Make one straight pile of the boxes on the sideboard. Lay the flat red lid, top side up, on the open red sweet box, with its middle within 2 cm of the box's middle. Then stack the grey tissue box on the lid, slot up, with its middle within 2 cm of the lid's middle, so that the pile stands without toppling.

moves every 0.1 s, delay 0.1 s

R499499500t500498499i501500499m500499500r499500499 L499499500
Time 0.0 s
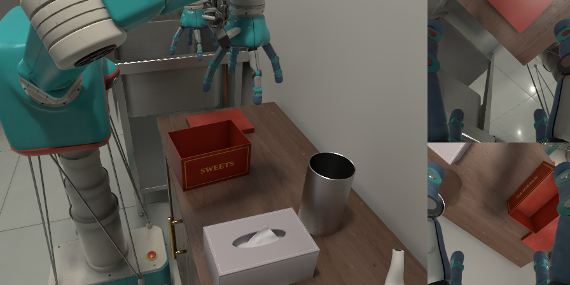C535 R510572399500600500474500597126t500427623i572500623m500572623r428500623e454532355 L481596517501600500526500404126t500573623i573500623m500427623r427500623e447561579

Rt500486492i514500493m500495501r486500493
Rt500476483i516500491m500479505r484500491
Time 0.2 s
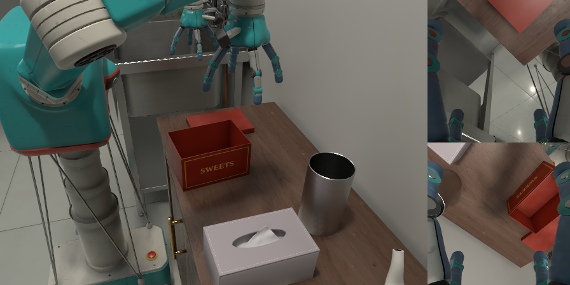C535 R510572399500600500474500597126t500423621i576500622m500571624r424500622e454532355 L481596517501600500526500404126t500573623i573500623m500427623r427500623e447561579

Rt500479484m500479504
Rm500479503
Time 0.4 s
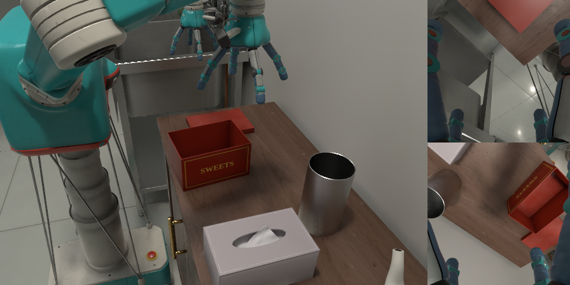C535 R510572399500600500474500597126t500409612i585500617m500561626r415500617e454532355 L481596517501600500526500404126t500573623i573500623m500427623r427500623e447561579

Rm500479501
Rm500479499
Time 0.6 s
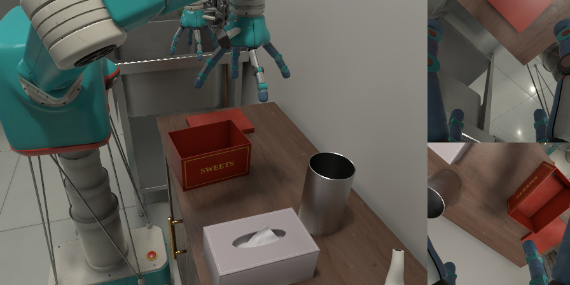C535 R510572399500600500474500597126t500403606i588500614m500546628r412500614e454532355 L481596517501600500526500404126t500573623i573500623m500427623r427500623e447561579

Rm500480498
Rm500480496
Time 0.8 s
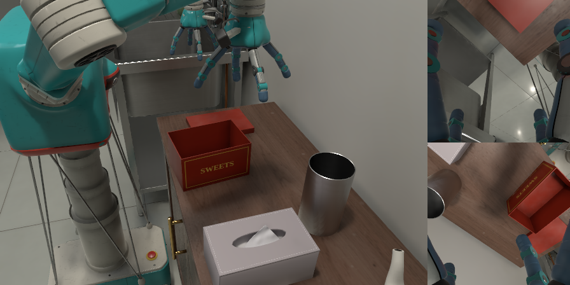C535 R510572399500600500474500597116t500403606i588500614m500533627r412500614e454532355 L481596517501600500526500404126t500573623i573500623m500427623r427500623e447561579

Rm500481495
Rm500481493
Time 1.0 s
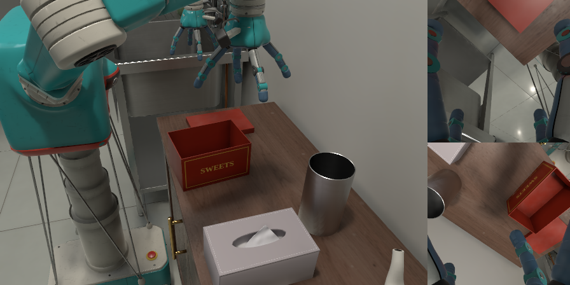C535 R510572399500600500474500597104t500403606i588500614m500521625r412500614e454532355 L481596517501600500526500404126t500573623i573500623m500427623r427500623e447561579

Rm500482492
Rm500483490
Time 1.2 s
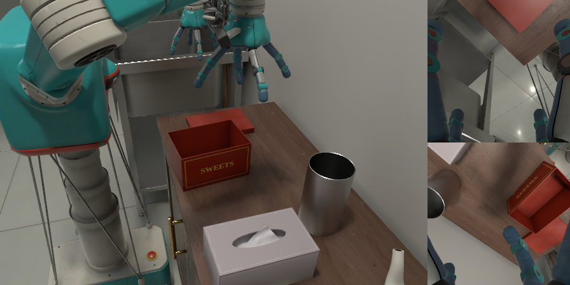C535 R510572399500600500474500597093t500403606i588500614m500510620r412500614e454532355 L481596517501600500526500404126t500573623i573500623m500427623r427500623e447561579

Rm500484489
Rm500485488
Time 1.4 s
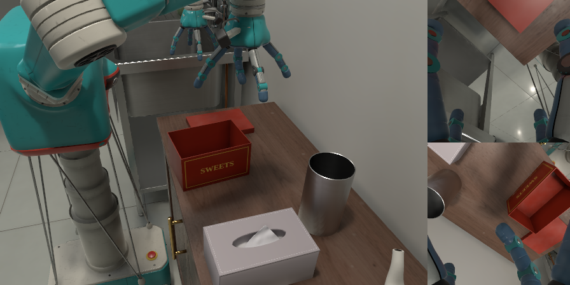C535 R510572399500600500474500597083t500403606i588500614m500500614r412500614e454532355 L481596517501600500526500404126t500573623i573500623m500427623r427500623e447561579

R499498499m500486487
R498497499m500488486
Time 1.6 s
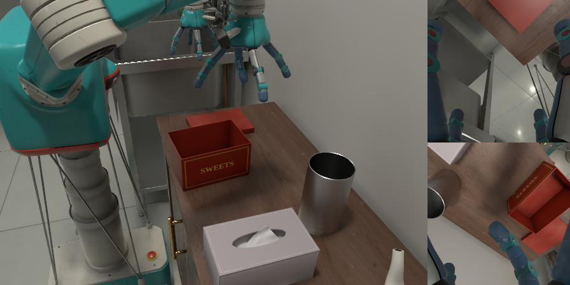C535 R510572399500600500474500597075t500403606i588500614m500491606r412500614e454532355 L481596517501600500526500404126t500573623i573500623m500427623r427500623e447561579

Rm500491487
Rm500494489
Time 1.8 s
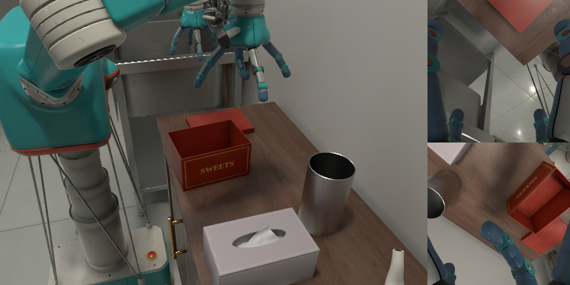C535 R510572399500600500474500597068t500403606i588500614m500485598r412500614e454532355 L481596517501600500526500404126t500573623i573500623m500427623r427500623e447561579

Rm500497491
Rm500499493
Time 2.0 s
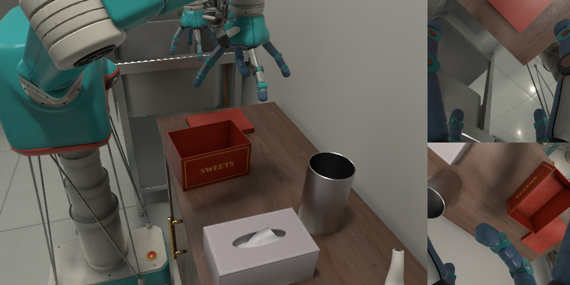C535 R510572399500600500474500597066t500403606i588500614m500482592r412500614e454532355 L481596517501600500526500404126t500573623i573500623m500427623r427500623e447561579

R499500502500499500500m500500493 L498498501
R498505512500495500500m500500493 L492498508e493494510
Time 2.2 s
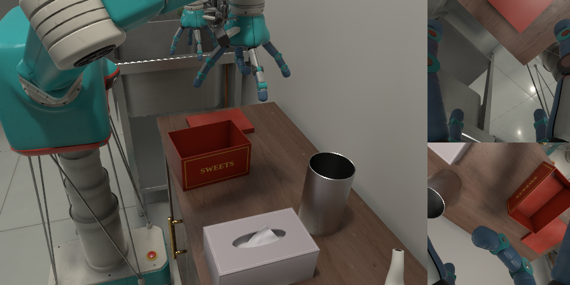C535 R510572399500600500473500596065t500403606i588500614m500482588r412500614e454532355 L481596517501600500526500404126t500573623i573500623m500427623r427500623e447561579

R497511524499491500500m500500493 L484499517e485489521
R496516535499486499500m500501494 L477498526
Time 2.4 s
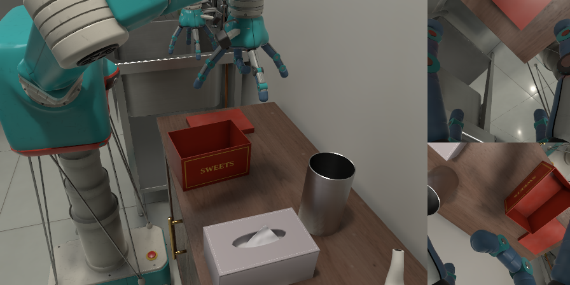C535 R510575404499600499467500594065t500403606i588500614m500482583r412500614e456531357 L477596520501600500526500404126t500573623i573500623m500427623r427500623e444558583

R495520543499483499500 L472498530
R494523545499482499500 L470499532
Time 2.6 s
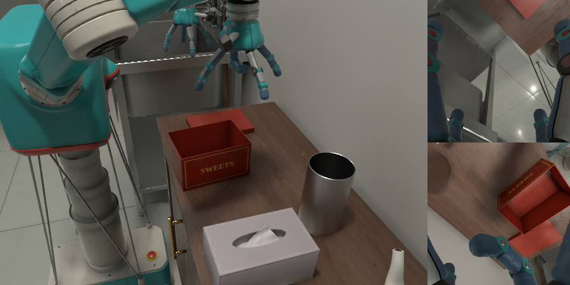C535 R509579413500600498455502589066t500403606i588500614m500483580r412500614e459529361 L471596527501600500526500403126t500573623i573500623m500427623r427500623e439558590

R494523547499481499500m500500499 L471498532
R495522547500482499500 L475498527
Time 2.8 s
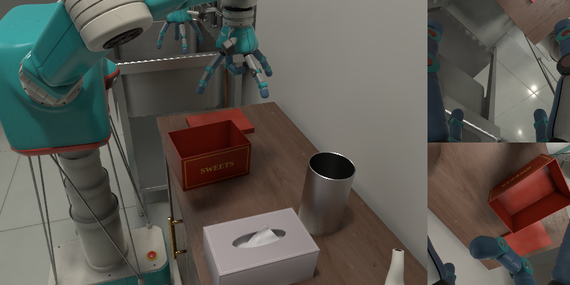C535 R508584421501600498446502584066t500403606i588500614m500483579r412500614e461529363 L467596533501600500526500404126t500573623i573500623m500427623r427500623e436558594

R495522546500482499500e519495532 L480499520
R495523544499482499500 L486499514
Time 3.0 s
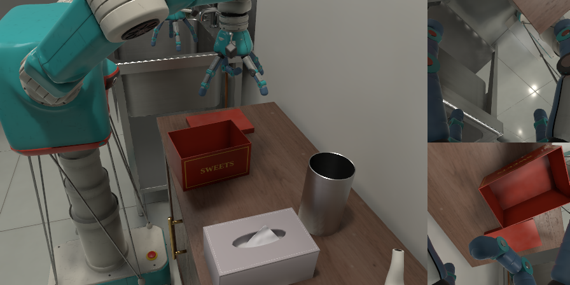C535 R507590434502600497432503573066t500403606i588500614m500483579r412500614e468527374 L461596539501600500526500404126t500573623i573500623m500427623r427500623e428559602

R495523545499482499500 L490498510
R495523545500482499500
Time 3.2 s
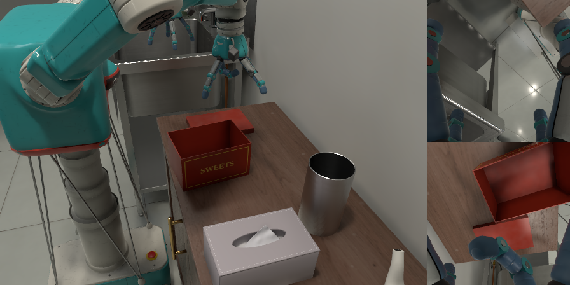C535 R506596444503600497422504563066t500403606i588500614m500483579r412500614e473527382 L459596541501600500526500404126t500573623i573500623m500427623r427500623e425559604

R495523545500482499500 L498499501
R495523546500481499500
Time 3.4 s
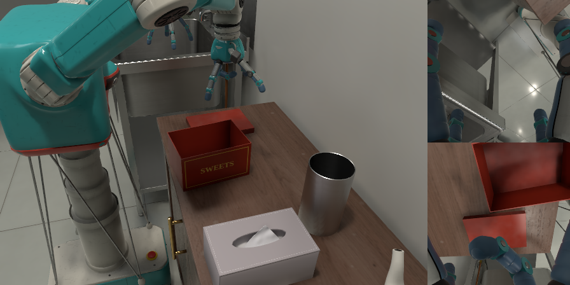C535 R505601454504600497414505551066t500403606i588500614m500483579r412500614e477529390 L458596542501600500526500404126t500573623i573500623m500427623r427500623e425559604

R495522546500481498500
R495523545500482498500e512509542
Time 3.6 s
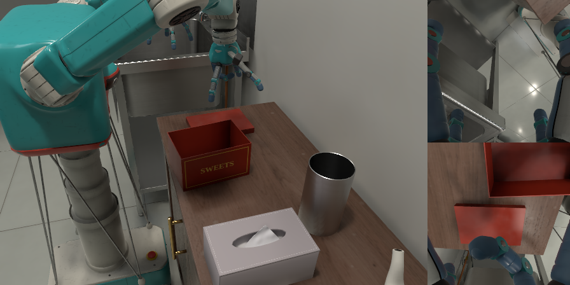C535 R504606464505600497408506538066t500403606i588500614m500483579r412500614e481531399 L458596542501600500526500404126t500573623i573500623m500427623r427500623e425559604

R495525544500482499500
R495527542500482499500
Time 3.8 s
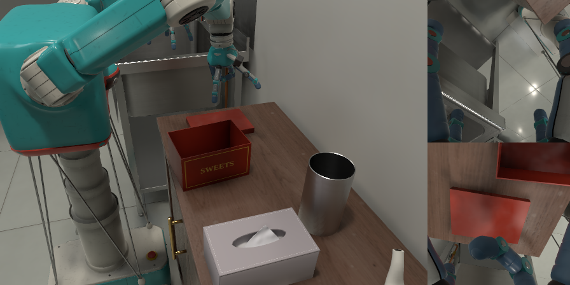C535 R503612474506600498403507525066t500403606i588500614m500483579r412500614e483534409 L458596542501600500526500404126t500573623i573500623m500427623r427500623e425559604

R495530540500482498500
R496533537501482498500
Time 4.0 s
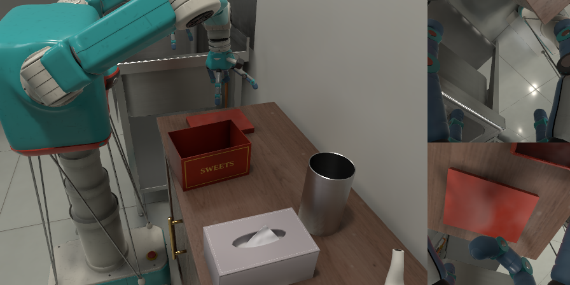C535 R502617481507600498401507514066t500403606i588500614m500483579r412500614e484536414 L458596542501600500526500404126t500573623i573500623m500427623r427500623e425559604

R496536533501482499500
R497541527500482499500
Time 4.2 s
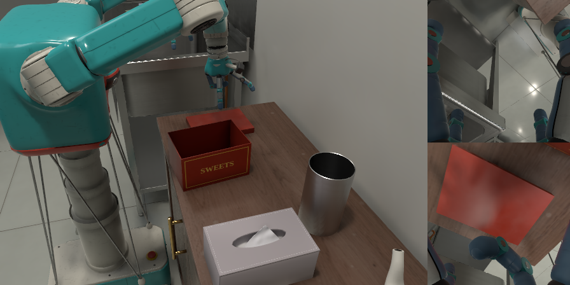C535 R501628491508600500400508497066t500403606i588500614m500483579r412500614e487545425 L458596542501600500526500404126t500573623i573500623m500427623r427500623e425559604

R498543521500483498500
R498538513501485498500
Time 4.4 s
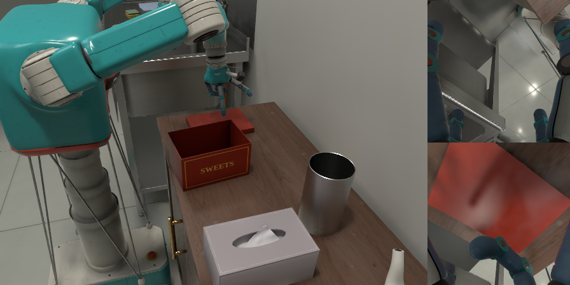C535 R501638496509600501402509484066t500403606i588500614m500483579r412500614e488552431 L458596542501600500526500404126t500573623i573500623m500427623r427500623e425559604

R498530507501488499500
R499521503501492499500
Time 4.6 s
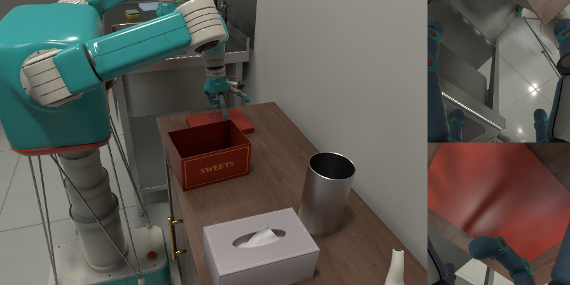C535 R500645498510600502404510474066t500403606i588500614m500483579r412500614e488556433 L458596542501600500526500404126t500573623i573500623m500427623r427500623e425559604

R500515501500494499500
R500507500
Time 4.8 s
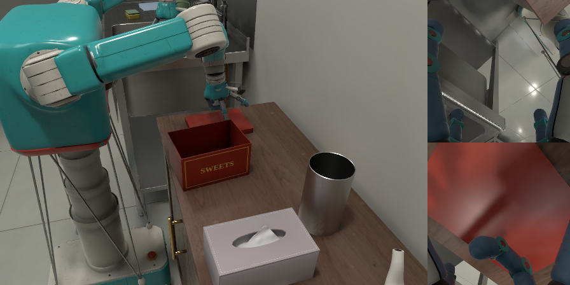C535 R500648498510599503405510471066t500403606i588500614m500483579r412500614e488558434 L458596542501600500526500404126t500573623i573500623m500427623r427500623e425559604

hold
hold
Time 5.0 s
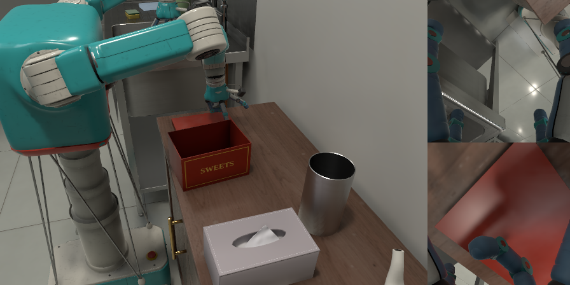C535 R501649498510599503406511469066t500403606i588500614m500483579r412500614e489559434 L458596542501600500526500404126t500573623i573500623m500427623r427500623e425559604

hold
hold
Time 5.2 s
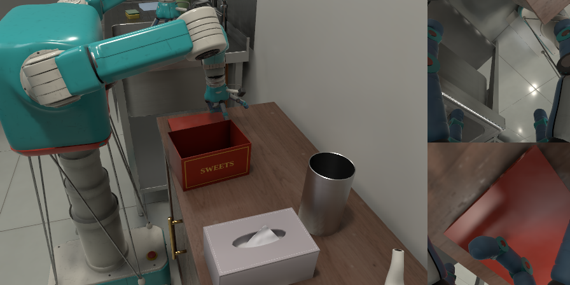C535 R501649498510599503405511469066t500403606i588500614m500483579r412500614e489559434 L458596542501600500526500404126t500573623i573500623m500427623r427500623e425559604

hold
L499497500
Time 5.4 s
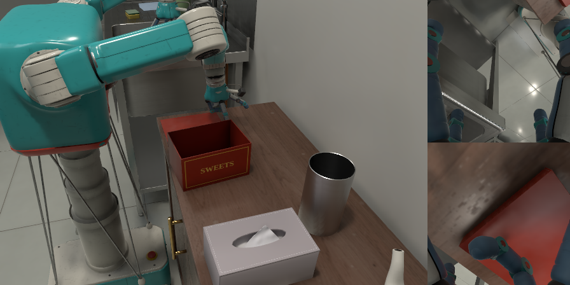C535 R501649498510599503405511469066t500403606i588500614m500483579r412500614e489559434 L458596542501600500526500404126t500573623i573500623m500427623r427500623e425559604

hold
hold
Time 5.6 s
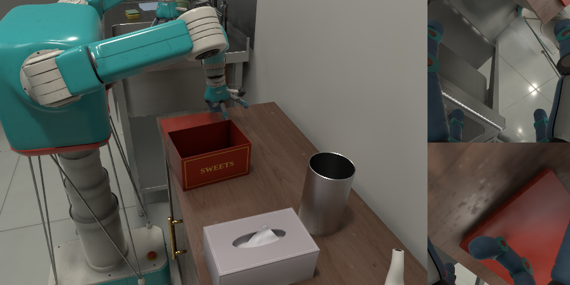C535 R501649498510599503405511469066t500403606i588500614m500483579r412500614e489559434 L458595542501600500526500404126t500573623i573500623m500427623r427500623e425558604

R497499499 L499499499
R489499497
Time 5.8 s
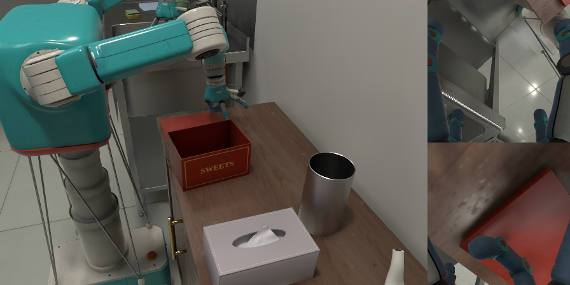C535 R500649498510599503405511469066t500403606i588500614m500483579r412500614e489559434 L458595542501600500526500404126t500573623i573500623m500427623r427500623e425558604

R480498494
R469498490501501500500
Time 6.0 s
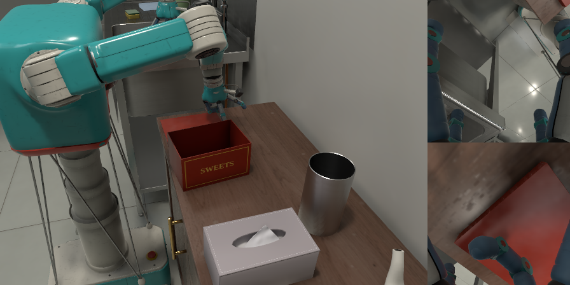C535 R496649497510599503405511469066t500403606i588500614m500483579r412500614e488558433 L458595542501600500526500404126t500573623i573500623m500427623r427500623e425558604

R462499488e496484500
R465499489
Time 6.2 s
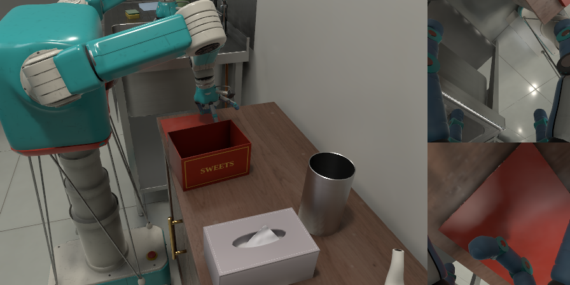C535 R488649494510599504405511470066t500403606i588500614m500483579r412500614e488554433 L458595542501600500526500404126t500573623i573500623m500427623r427500623e425558604

R473499492500501501500
R480499494
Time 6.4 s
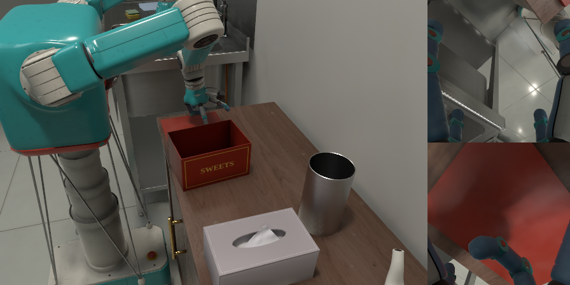C535 R482649493510599504405511471066t500403606i588500614m500483579r412500614e487552433 L458595542501600500526500404126t500573623i573500623m500427623r427500623e425558604

R486499495
R492499497
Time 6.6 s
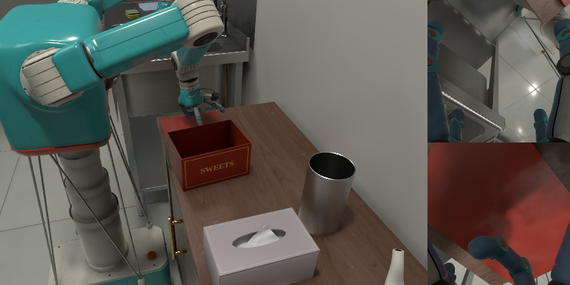C535 R479649492510599504405510471066t500403606i588500614m500483579r412500614e487551433 L458595542501600500526500404126t500573623i573500623m500427623r427500623e425558604

hold
hold
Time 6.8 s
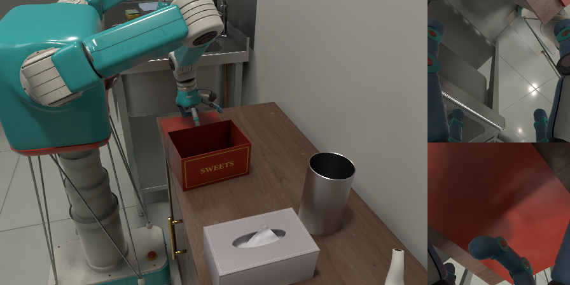C535 R478649491510599504405510471066t500403606i588500614m500483579r412500614e487551434 L458595542501600500526500404126t500573623i573500623m500427623r427500623e425558604

R500498500
hold
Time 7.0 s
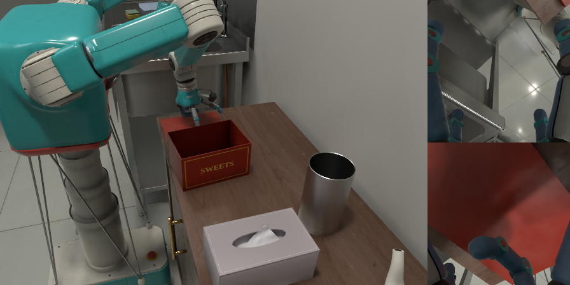C535 R478649491509599504405510471066t500403606i588500614m500483579r412500614e487551434 L458595542501600500526500404126t500573623i573500623m500427623r427500623e425558604

hold
hold
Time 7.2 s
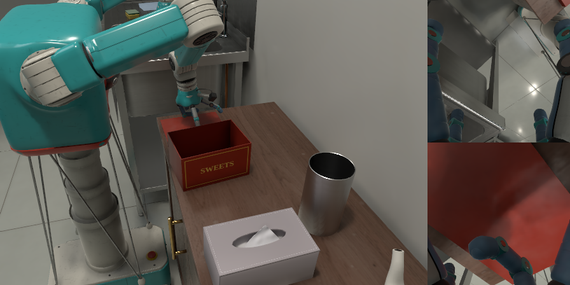C535 R478649491509599504405510471066t500403606i588500614m500483579r412500614e487551434 L458595542501600500526500404126t500573623i573500623m500427623r427500623e425558604

R500499501
hold
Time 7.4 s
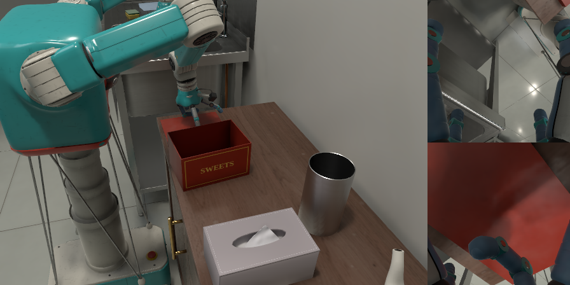C535 R478649491509599504405510471066t500403606i588500614m500483579r412500614e487551434 L458595542501600500526500404126t500573623i573500623m500427623r427500623e425558604

hold
hold
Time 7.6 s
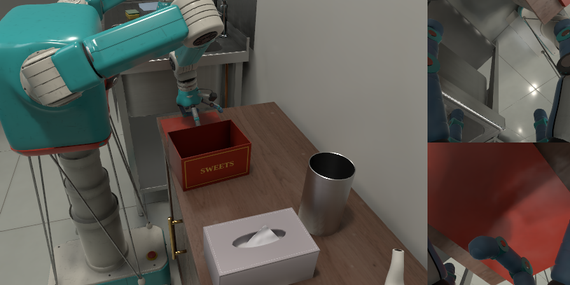C535 R478649491509599504405510471066t500403606i588500614m500483579r412500614e487551434 L458595542501600500526500404126t500573623i573500623m500427623r427500623e425558604

R499509499500500499500
R499518498499500499500
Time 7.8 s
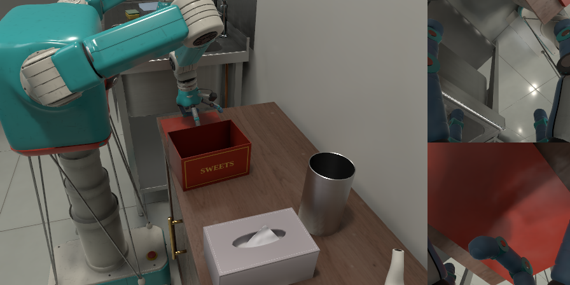C535 R478651491510599504405511471066t500403606i588500614m500483579r412500614e487552434 L458595542501600500526500404126t500573623i573500623m500427623r427500623e425558604

R499514499
hold
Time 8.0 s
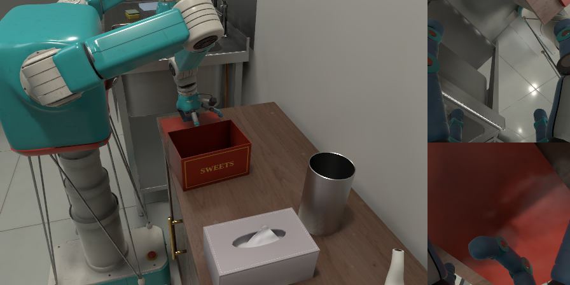C535 R478655491510599503405510471066t500403606i588500614m500483579r412500614e487555436 L458595542501600500526500404126t500573623i573500623m500427623r427500623e425558604

hold
hold
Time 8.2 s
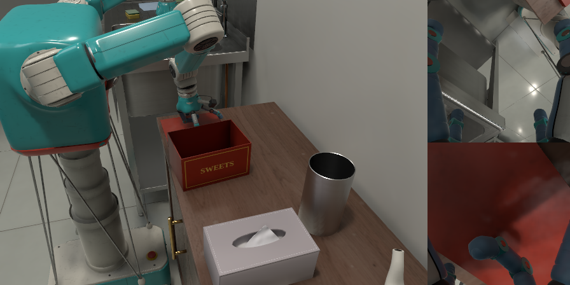C535 R478655491510599503405510471066t500403606i588500614m500483579r412500614e487555436 L458595542501600500526500404126t500573623i573500623m500427623r427500623e425558604

Ri488500507r512500507
Ri486500508r514500508
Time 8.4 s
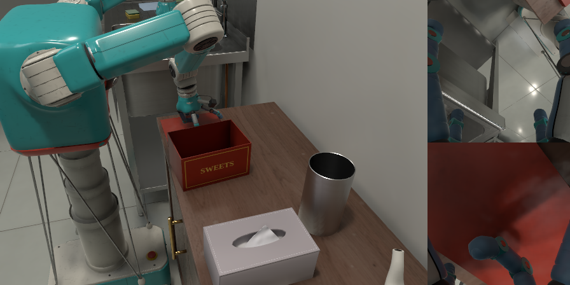C535 R478655491510599503405510471066t500403606i586500616m500483579r414500616e487555436 L458595542501600500526500404126t500573623i573500623m500427623r427500623e425558604

Ri487500506r513500506
Ri491500503r509500503
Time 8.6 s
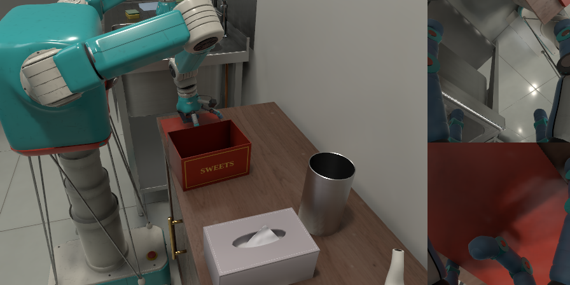C535 R478655491510599503405510471066t500403606i577500621m500483579r423500621e487555436 L458595542501600500526500404126t500573623i573500623m500427623r427500623e425558604

Ri492500502r508500503
Ri489500503r512500504
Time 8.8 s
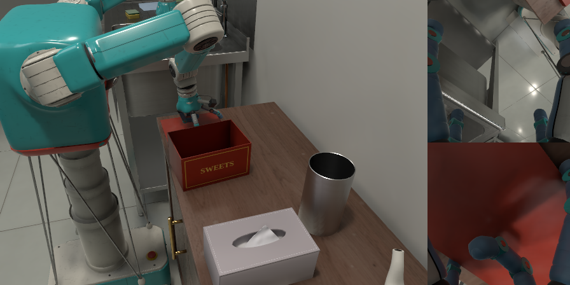C535 R478655491510599503405510471066t500403606i576500621m500483579r424500621e487555436 L458595542501600500526500404126t500573623i573500623m500427623r427500623e425558604

Ri486500504r514500504
Ri482500505r515500504
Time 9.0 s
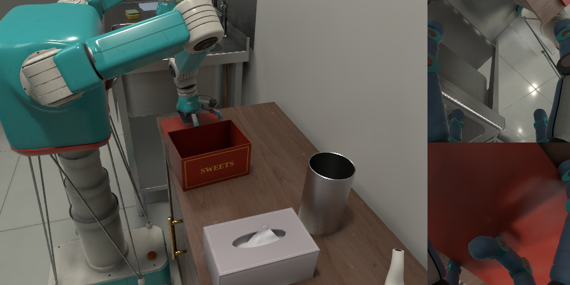C535 R478655491510599503405510471066t500403606i574500621m500483579r425500621e487555436 L458595542501600500526500404126t500573623i573500623m500427623r427500623e425558604

Ri480500505
hold
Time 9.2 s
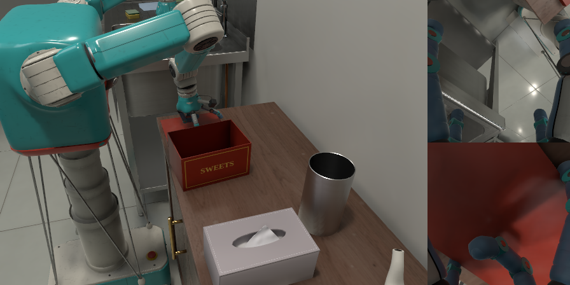C535 R478655491510599503405510471066t500403606i573500621m500483579r425500621e487555436 L458595542501600500526500404126t500573623i573500623m500427623r427500623e425558604

hold
R499486499
